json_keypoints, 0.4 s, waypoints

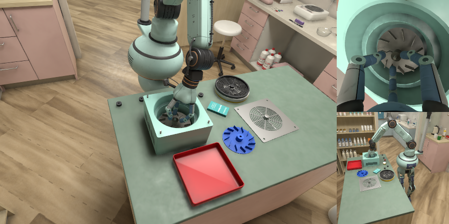R -154 -540 946, -30 -12 -95, 93 16 -32, 38, tips 0 -27 146, 24 14 146, -23 13 146. Base. Camera -414 -1019 1560, 29 61 -74, 93 -35 7
{"arm": {"points": [-118.1, -524.8, 1059.5, -181.4, -544.3, 955.3, -126.9, -534.9, 936.7], "thumb": [0.0, -27.1, 146.3], "index": [23.7, 13.7, 146.2], "middle": [-23.4, 13.5, 146.2]}, "base": [0.0, 0.0, 0.000]}

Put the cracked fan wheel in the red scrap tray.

{"arm": {"points": [-118.4, -522.9, 1030.9, -182.1, -542.4, 926.8, -126.7, -532.8, 907.9], "index": [24.4, 14.1, 146.2], "middle": [-23.5, 13.6, 146.2]}, "base": [0.0, 0.2, 0.000]}
